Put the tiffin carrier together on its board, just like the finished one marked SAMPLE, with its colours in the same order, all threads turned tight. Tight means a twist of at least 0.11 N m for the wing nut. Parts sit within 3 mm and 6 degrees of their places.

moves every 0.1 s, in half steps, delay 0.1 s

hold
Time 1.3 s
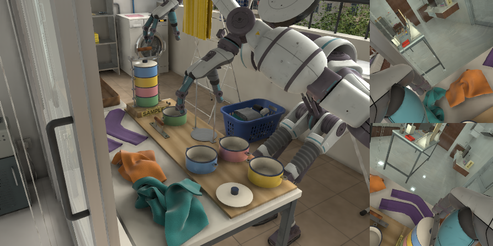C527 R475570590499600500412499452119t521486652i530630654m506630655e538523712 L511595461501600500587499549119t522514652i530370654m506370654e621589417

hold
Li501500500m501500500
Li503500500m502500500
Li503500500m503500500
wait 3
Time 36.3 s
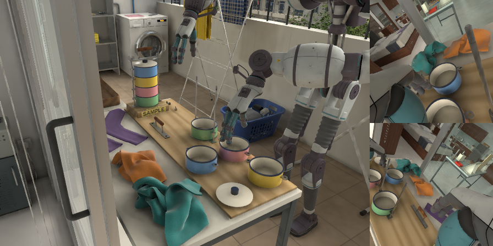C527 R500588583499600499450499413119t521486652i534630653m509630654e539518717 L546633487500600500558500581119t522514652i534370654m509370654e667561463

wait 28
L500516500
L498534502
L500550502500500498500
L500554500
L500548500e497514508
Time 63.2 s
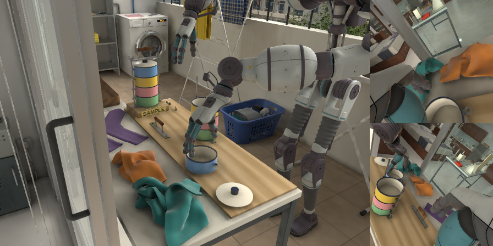C527 R500588583499600499450499413119t521486652i534630653m509630654e539518717 L515636468501600500564500577119t521514652i534370654m509369654e645559472

L498552502
L500540498e499512508
L502524500500500502500
L502510500
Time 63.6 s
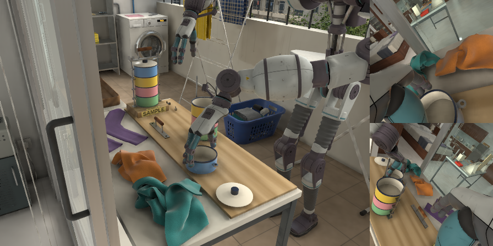C527 R499588583499600499450499413119t521486652i534630653m509630654e539518717 L515646469501600500563500578119t521514652i534370654m509369654e643564475

hold
hold
L498500500
Lt500494501i500501500m500502500
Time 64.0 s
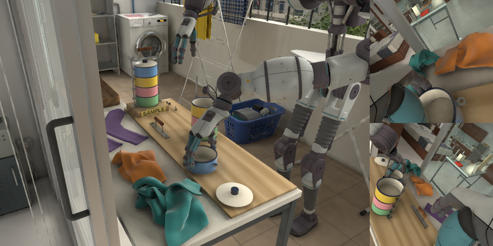C527 R500588583499600499450499413119t521486652i534630653m509630654e539518717 L515647469500600500563500578119t521514652i534370654m509369654e644564475

Lt500491501i500505501m500505500
L500496502t500492501i500507501m500508500
L500498502t500494500i500506500m500510500
L500500500t500499500i500505500m500505500
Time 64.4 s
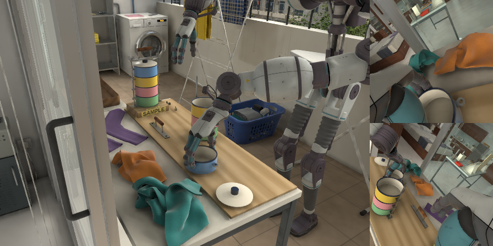C527 R500588583499600499450499413119t521486652i534630653m509630654e539518717 L515647469500600500563500578108t521505653i533377655m509376654e644564475

Lt500496501i500501500m500501500
Lt500485502i500504501m500505500
Lt500474502i500509502m500510500
Lt501471501i499513502m500513500
Lt501473501m500514500
L500500500t501473501i499514502m500515500
L500484500
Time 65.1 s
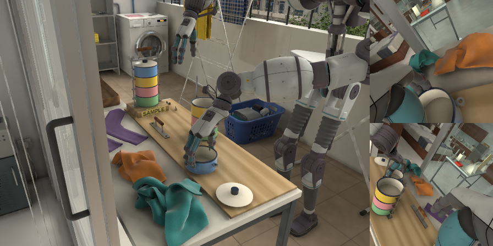C527 R500588583499600499450499413119t521486652i534630653m509630654e539518717 L515647469500600500563500578102t521501654i534379655m509378654e644564475

L500464500
L500430498
L502410500500502498500e504456480
L502396500e504450478
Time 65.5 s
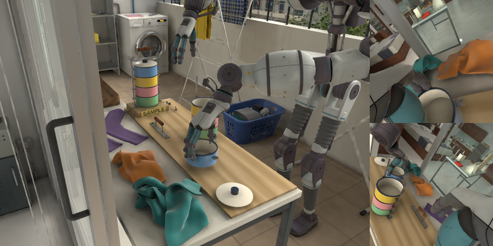C527 R499588583499600499450499413119t521486652i534630653m509630654e539518717 L515637469500600500563500578102t522501654i534379655m509379654e645562473

L500392502e502450480
L500394500e503454482
L500392500500500500500e501452484
L500392504e499452486
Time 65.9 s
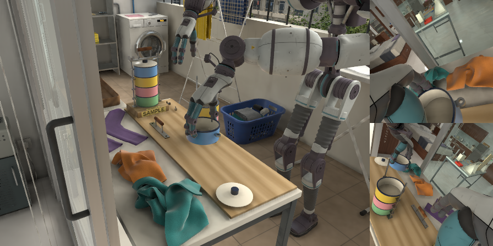C527 R499588583499600499450499413119t521486652i534630653m509630654e539517717 L515613469500600499564500577102t522501654i534379655m509379654e646549468

L501394510e497454488
L504398524500502498500e495458490
L505402540500504498500e494460495
L507414560500508498500e490466499
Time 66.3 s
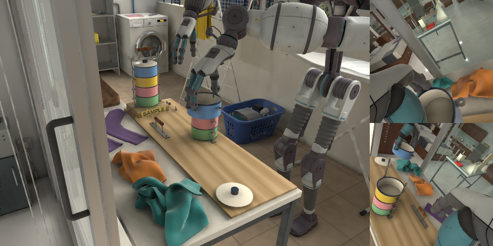C527 R500589583500600499450499413119t521486652i534630653m509630654e539518717 L515594472500600499564501577102t522501654i534379655m509379654e646542466

L508430578500510498500e486472501
L510450592500510498500e482482505
L510462599502510500500e481488508
L509470604502512500500e477492512
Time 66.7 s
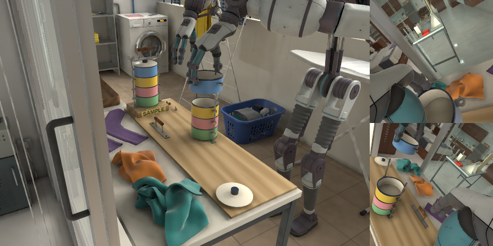C527 R500589583500600499450499413119t521486652i534630653m509630654e539518717 L517581488500600499569501572102t522501654i534379655m509379654e643537466

L511476605502512498500e473494514
L511478605500512498500e469494519
L510478601500510500500e467494519
L510498592500510500500e471504518
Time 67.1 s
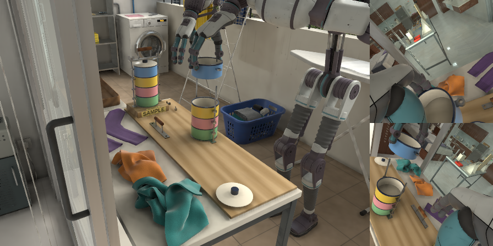C527 R500588583499600499450499413119t521486652i534630653m509630654e539518717 L519575510500600499575501566102t522501654i534379655m509379654e638535468

L508526576502508498500e477518518
L504556548e489530513
L502576522502502500500e501538508
L502578504e506538503
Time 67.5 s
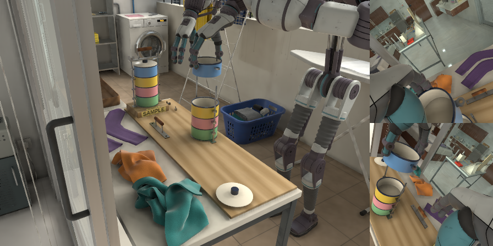C527 R499588583499600499450499413119t521486652i534630653m509630654e539517717 L520582524500600499578500563102t522501654i534379655m509379654e634538472

L500552500
L500522500
hold
hold
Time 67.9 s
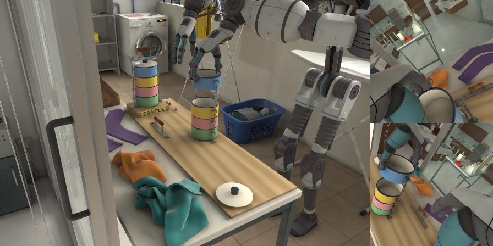C527 R500588583499600499450499413119t521486652i534630653m509630654e539518717 L520592524500600500578500563102t522501654i534379655m509379654e635544473

L500500500
hold
hold
hold
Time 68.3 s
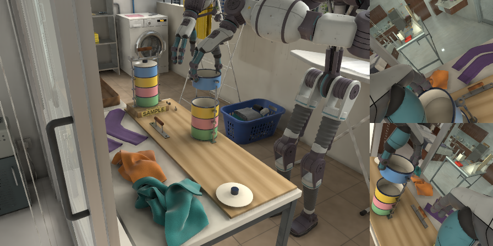C527 R500588583499600499450499413119t521486652i534630653m509630654e539518717 L520592524500600500578500563102t522501654i534379655m509379654e635544473

L500500500
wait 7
L500502500
L500504500
L500506500
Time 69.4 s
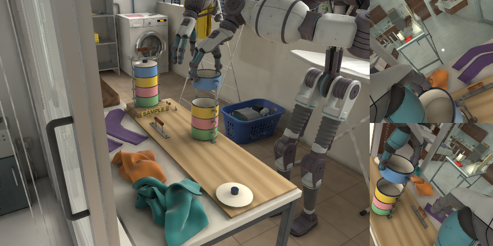C527 R500588583499600499450499413119t521486652i534630653m509630654e539518717 L520593524500600500578500563102t522501654i534379655m509379654e635544473

L500506500
L500508500
L500508500
L500508500
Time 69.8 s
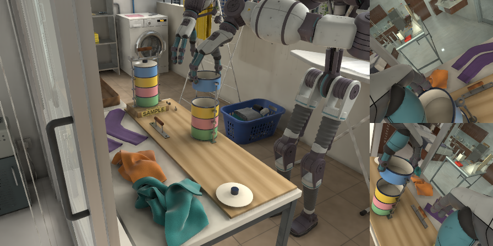C527 R500588583499600499450499413119t521486652i534630653m509630654e539518717 L520594524500600500578500563102t522501654i534379655m509379654e635545473

L500508500
L500510500i498514502
L500508500
L500504500
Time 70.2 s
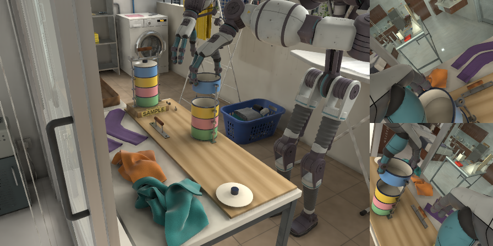C527 R500588583499600499450499413119t521486652i534630653m509630654e539518717 L520596524500600500578500563102t522501654i534379655m509379654e635546473

hold
hold
L500512500
L500528500
L500542500e502514504
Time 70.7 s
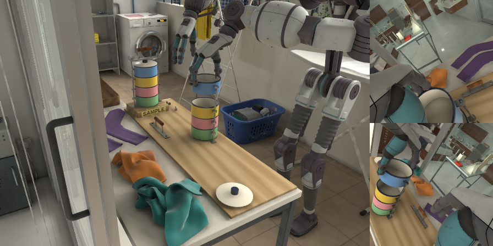C527 R500588583499600499450499413119t521486652i534630653m509630654e539518717 L520597524500600500578500563102t522501654i534379655m509379654e635547473

L500546498
L500540498
L500532500
L500520500
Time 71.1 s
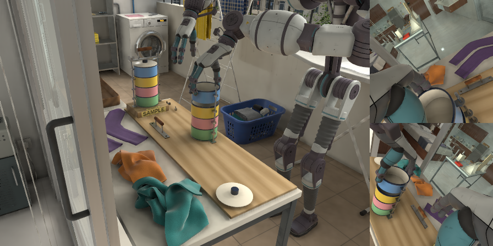C527 R500589583500600499450499413119t521486652i534630653m509630654e539518717 L520607524501600500578500563102t522501654i533379655m509379654e636552474

L500514500
hold
L500502500
hold
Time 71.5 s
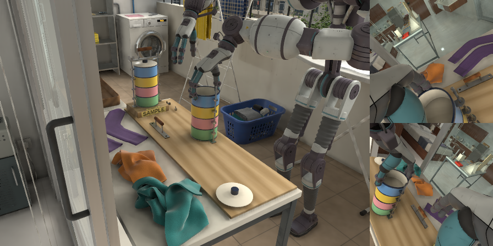C527 R500588583499600499450499413119t521486652i534630653m509630654e539517717 L520610524500600500578500563102t522501654i533379655m509379654e636553474

hold
Lt500477501i498511502m501512501
Lt500491501i499505501m500505500
Lt500501500i501500500m499500500
Li500499500m500499500
hold
L500498500t500500501i500499500m500499500
L500484500t500501500i500498500m500498500
L500468500t500505500i500495500m500494500
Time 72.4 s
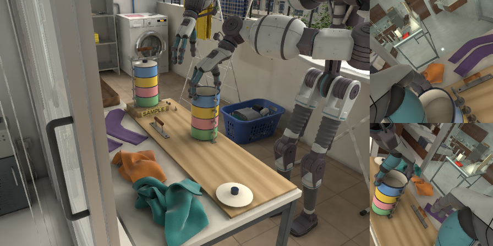C527 R500588583499600499450499413119t521486652i534630653m509630654e539518717 L520610524500600500578500563107t522504654i534377655m508377654e636553474

L500460500t500509498i500495499m501493500e496476494
L500466500i500496499
L500480500m500498500
L500492500
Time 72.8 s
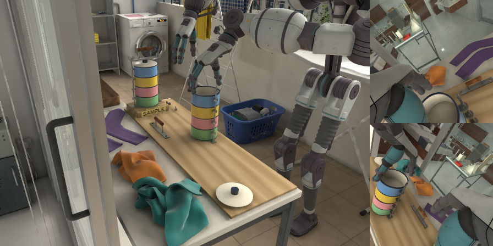C527 R500588583499600499450499413119t521486652i534630653m509630654e539518717 L520603524500600500578500563119t521512652i534371654m509370654e636549474

hold
hold
L500496500t500497501i500502501m500501500
L500478500t500491501i500507501m500504500
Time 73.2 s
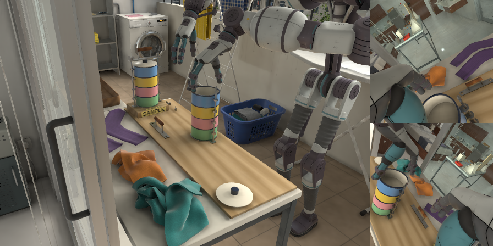C527 R500588583499600499450499413119t521486652i534630653m509630654e539518717 L520602524500600500578500563119t521514652i534370654m509369654e636549473

L500458500t500488501i500510501m500508500
L502432494500502500500t500488500i500511500m500510500
L505420486500506500500t500490500i500510500m500510500e505456486
L507440461500514500500t500490500i500510500m500510500e528460472
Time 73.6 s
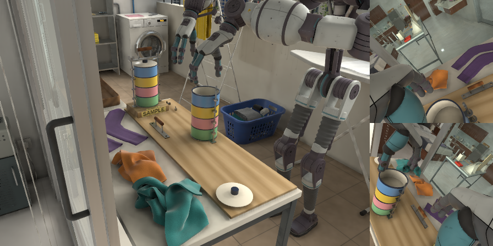C527 R500588583499600499450499413119t521486652i534630653m509630654e539518717 L520592523500600500578500562098t522499653i534383655m509379654e635546473

L513480437500522498500t500490500i500510500m500510500
L517520414502530498500t500489500i500510500m500511500
L516536402502534500500t500489500i500510500m500511500
L518544396502536502500t500489500i500510500m500511500e585506461
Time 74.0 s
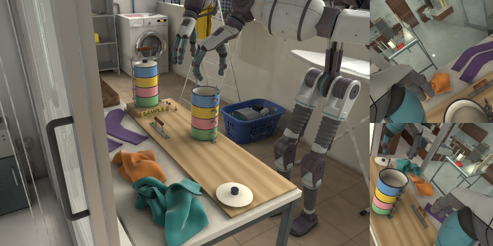C527 R500589583499600499450499413119t521486652i534630653m509630654e539518717 L523589510501600500588499547072t522486653i534396655m509393654e644541466

L518546396500536502500t500491500i500511500m500511500e580502467
L520548398500536502500t500493500i500505500m500511500e572504474
L518548398502536502500t500499500i500505500m500505500e562506479
L518550396502536502500t500498500m500504500
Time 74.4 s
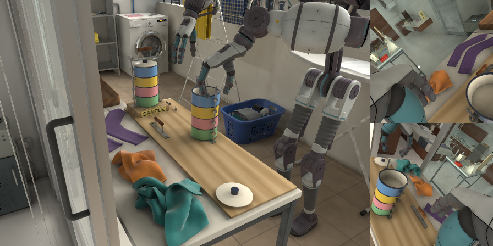C527 R500588583499600499450499413119t521486652i534630653m509630654e539517717 L527598489501600499597499523048t522476653i534407655m509407654e660541459

L517550394502536502500t500499500m500501500
L518548396500536500500t500492499i499505499m500505499
L518546396500534500500t500499500i500501500m500501500
L518548398500534502500i500499500
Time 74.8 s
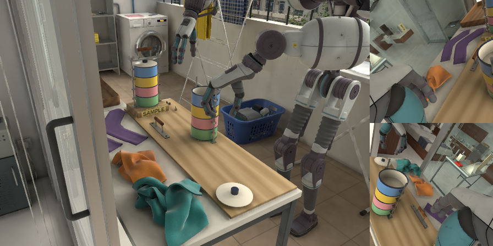C527 R500588583499600499450499413119t521486652i534630653m509630654e539518717 L532609464501600500600499493040t522471653i533412654m509411654e670544457

L520550398500536502500
L518548398500536500500e483522511
L516548398500536500500e465522517
L516550400498536500500e450524522
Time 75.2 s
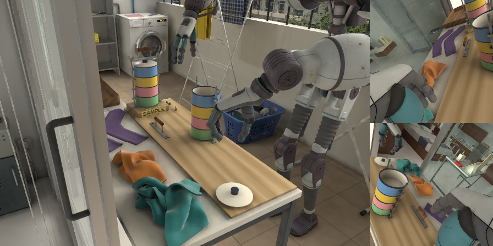C527 R500588583499600499450499413119t521486652i534630653m509630654e539518717 L536618446501600500596499471044t521474653i533410655m509410654e669548458

L517556408498532500500e438524529
L511564435498524500500e438524531
L505570463498514498500
L503568486
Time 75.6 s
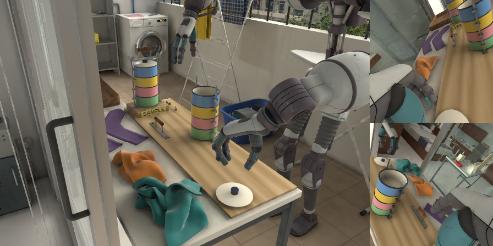C527 R499588583499600499450499413119t521486652i534630653m509630654e539517717 L539630430500600501588501452044t521474653i533410655m509410654e657553464

L500548496
L500522498
L500508500498500500500
hold
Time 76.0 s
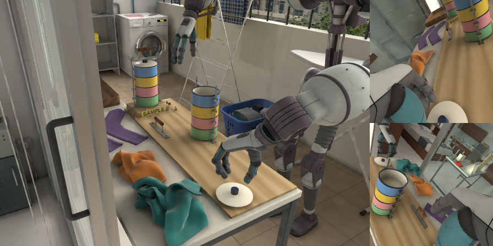C527 R500588583499600499450499413119t521486652i534630653m509630654e539517717 L539639428501600500587499451044t521474653i533410655m509410654e651558468

hold
hold
hold
hold
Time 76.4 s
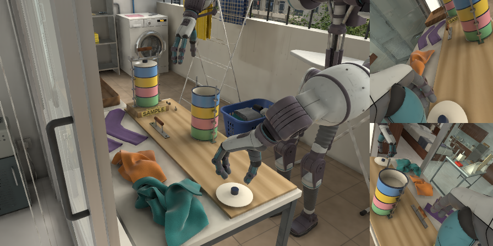C527 R500588583499600499450499413119t521486652i534630653m509630654e539517717 L539639428501600500587499451044t521474653i533410655m509410654e652558468

L500498502
hold
L500500500
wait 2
L500512500
